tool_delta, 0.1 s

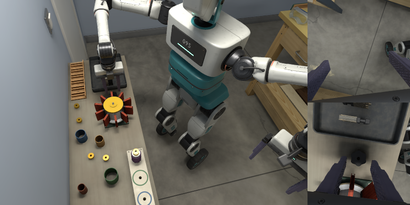R -181 888 739, 0 100 0, 97 0 24, 52. L 399 685 244, 0 100 0, -62 0 79, 128. Base. Camera 1812, 3 80 60, 100 -4 0

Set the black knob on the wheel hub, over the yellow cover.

R500500507 B500500500
